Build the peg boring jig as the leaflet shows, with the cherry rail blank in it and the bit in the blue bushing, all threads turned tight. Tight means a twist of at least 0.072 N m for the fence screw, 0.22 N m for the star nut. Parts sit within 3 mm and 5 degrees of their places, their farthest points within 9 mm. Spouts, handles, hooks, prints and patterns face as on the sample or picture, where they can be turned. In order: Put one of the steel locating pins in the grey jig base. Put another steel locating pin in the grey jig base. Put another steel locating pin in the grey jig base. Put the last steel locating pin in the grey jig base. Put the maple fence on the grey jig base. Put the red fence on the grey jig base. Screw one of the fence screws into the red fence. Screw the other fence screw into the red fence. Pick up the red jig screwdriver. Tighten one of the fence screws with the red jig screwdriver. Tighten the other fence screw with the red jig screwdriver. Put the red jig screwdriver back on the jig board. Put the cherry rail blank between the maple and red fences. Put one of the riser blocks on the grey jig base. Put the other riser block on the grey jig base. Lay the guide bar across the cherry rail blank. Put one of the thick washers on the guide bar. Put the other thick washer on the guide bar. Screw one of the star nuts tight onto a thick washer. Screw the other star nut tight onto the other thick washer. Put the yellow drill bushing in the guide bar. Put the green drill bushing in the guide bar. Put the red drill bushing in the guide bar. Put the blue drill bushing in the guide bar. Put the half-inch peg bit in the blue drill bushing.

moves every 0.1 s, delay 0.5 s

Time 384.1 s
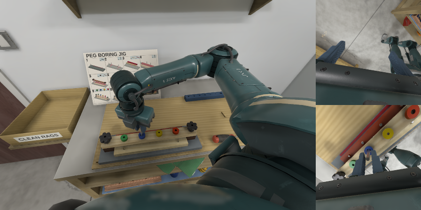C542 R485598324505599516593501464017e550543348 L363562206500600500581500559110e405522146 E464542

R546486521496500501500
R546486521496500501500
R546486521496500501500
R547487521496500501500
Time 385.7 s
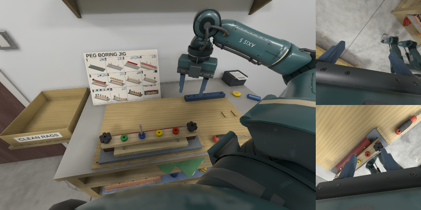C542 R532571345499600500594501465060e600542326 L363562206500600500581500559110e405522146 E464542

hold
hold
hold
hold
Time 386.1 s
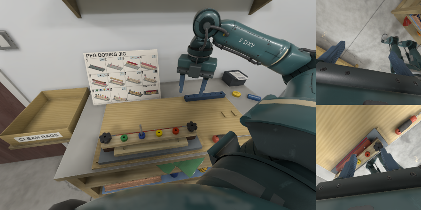C542 R532571345499600500594501465060e600542326 L363562206500600500581500559110e405522146 E464542

hold
hold
hold
hold
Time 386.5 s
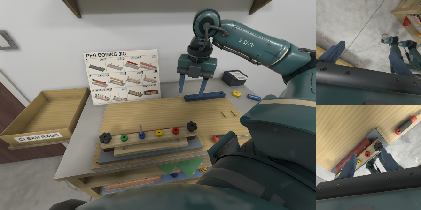C542 R532571345499600500594501465060e600542326 L363562206500600500581500559110e405522146 E464542

done
